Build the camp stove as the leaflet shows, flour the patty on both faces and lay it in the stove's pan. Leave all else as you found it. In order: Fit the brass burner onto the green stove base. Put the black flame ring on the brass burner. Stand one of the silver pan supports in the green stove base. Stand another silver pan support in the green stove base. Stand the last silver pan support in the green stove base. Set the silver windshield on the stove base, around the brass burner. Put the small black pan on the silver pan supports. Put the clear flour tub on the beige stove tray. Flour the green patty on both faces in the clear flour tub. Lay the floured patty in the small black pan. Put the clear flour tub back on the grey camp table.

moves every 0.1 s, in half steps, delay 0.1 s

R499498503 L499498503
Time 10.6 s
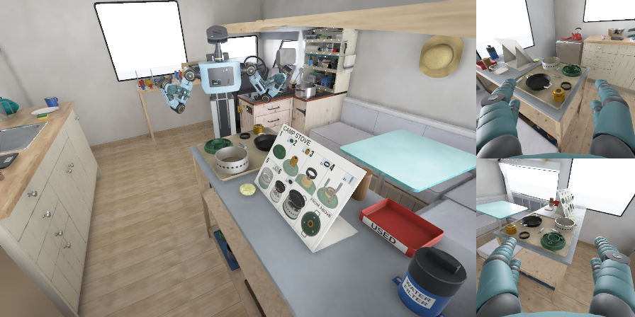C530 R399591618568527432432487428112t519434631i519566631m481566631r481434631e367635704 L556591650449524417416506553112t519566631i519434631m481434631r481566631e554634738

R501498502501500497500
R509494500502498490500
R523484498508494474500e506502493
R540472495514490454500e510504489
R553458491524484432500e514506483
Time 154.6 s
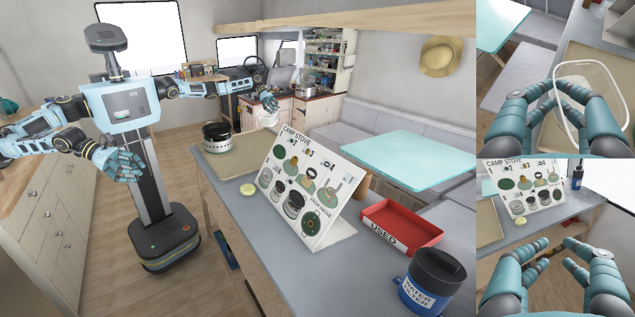C530 R411597403584554490488500401020t518482631i519519631m481518631r481482631e290576425 L547617592540571442425489435000t519507629i519491631m481491632r481508632e450584608

R494496505499500498500 Li500512494m500513494r500491495
hold
R497500499
Li500501498m500502497r500500497
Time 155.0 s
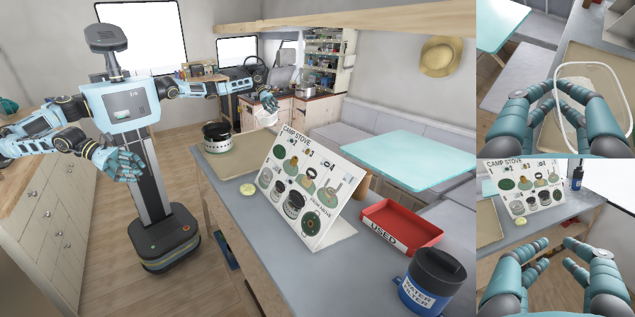C530 R411597403584553490488500401020t518482631i519519631m481518631r481482631e290576425 L547617592540570441425489435000t519508630i519493631m481492632r481507632e450584608

Li500502498r500501498
Li500503497m500502497r500502498
R496498502 Li500506496m500505496r500499497
Li500509495m500508495r500496496
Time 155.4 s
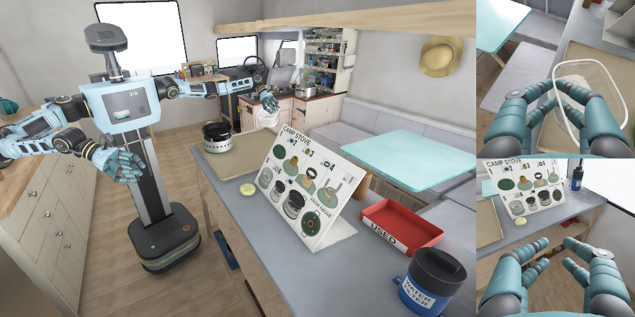C530 R411597403584553490488500401020t518482631i519519631m481518631r481482631e290576425 L547617592540571442425489435000t519506629i519491631m481491630r481509631e450584608

Li500512495m500510496r500492497
hold
hold
Li500504501m500502502r500495502
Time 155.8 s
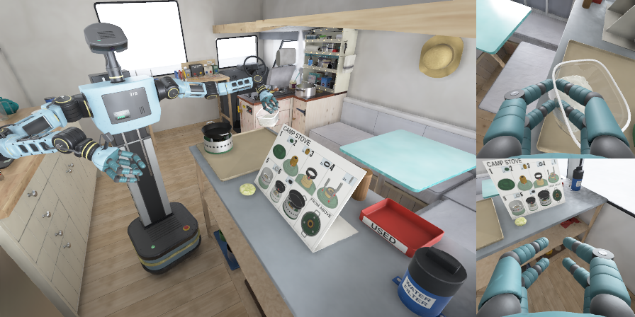C530 R411597403584553490488500401020t518482631i519519631m481518631r481482631e290576425 L547617592540571442425489435000t519507629i519492630m481493629r481509629e450584608

Li500506501m500503502r500493501
Li500508500m500505501r500492500
L489494485500506500500i500510499m500509499r500490498
L479492463500514500500i500512496m500512495r500491495
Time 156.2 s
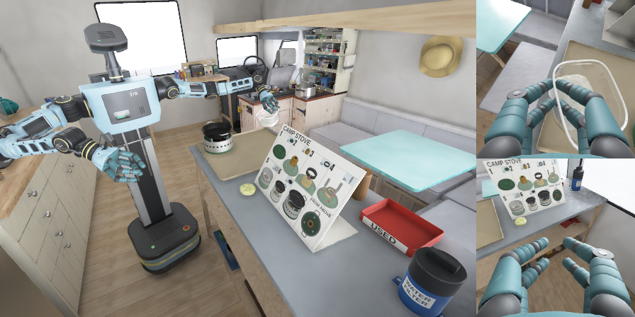C530 R411597403584553490488500401020t518482631i519519631m481518631r481482631e290576425 L547617592540571442425489435000t519507630i519491632m481490633r481507632e450584608

L463490433500526500500i500513493m500511494r500495496
L449490407500538500500
L440492387498546501500
L436494377498550501500
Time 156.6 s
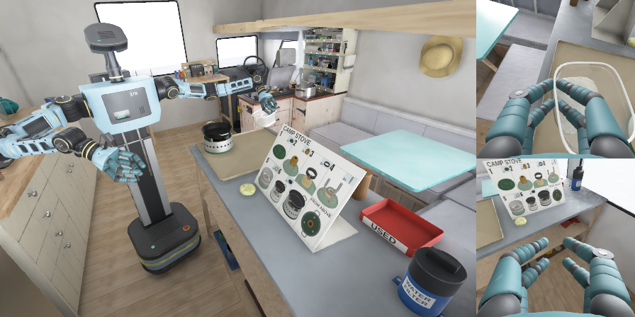C530 R411597403584553490488500401020t518482631i519519631m481518631r481482631e290576425 L543616583533571438418489444000t519508630i519493632m481492632r481507632e449586608

L434494374498550501500e504504494
L434496374498550501500e509496491
L434496372498552501500e517486488
L434496372498552501500
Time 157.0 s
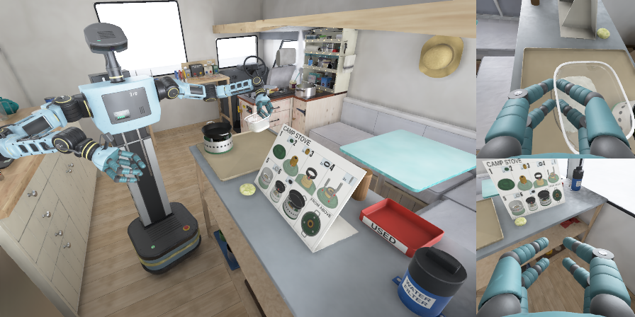C530 R411597403584553490488500401020t518482631i519519631m481518631r481482631e290576425 L532616562514571431406489469000t519508630i519493631m481492631r481508631e449588608

L434496372498552501500
L435496371498552501500
L438496377498550501500
L441496388498544501500
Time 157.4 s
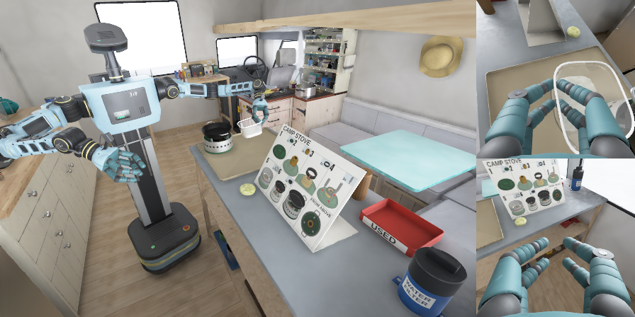C530 R411597403584553490488500401020t518482631i519519631m481518631r481482631e290576425 L521616540493571430401489498000t519508630i519493631m481492631r481508631e453585604

L446498399498542501500e533486452
L444498396498542501500e533532428
L441500384498546501500e533556404
L438508372498550501500
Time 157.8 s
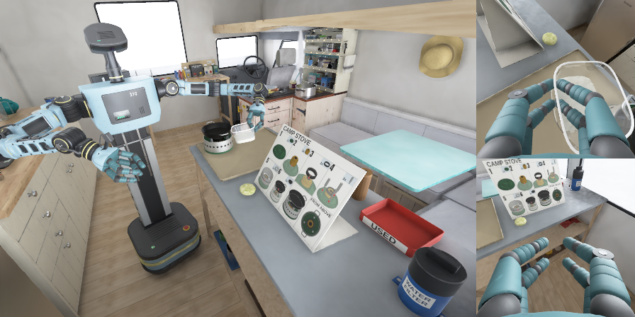C530 R411597403584553490488500401020t518482631i519519631m481518631r481482631e290576425 L512616522475570433403489523000t519508630i519493631m481492631r481508631e459581597

L438522372500550500500
L441542379499546498500
L446554395499540498500
L458556420500530500500
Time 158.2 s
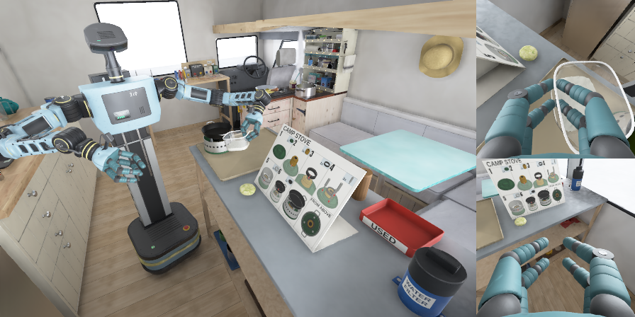C530 R411597403584553490488500401020t518482631i519519631m481518631r481482631e290576425 L503619504459570441412488547000t519508630i519493631m481492631r481508631e463591578

L470548448500520500500
L483530472
hold
hold
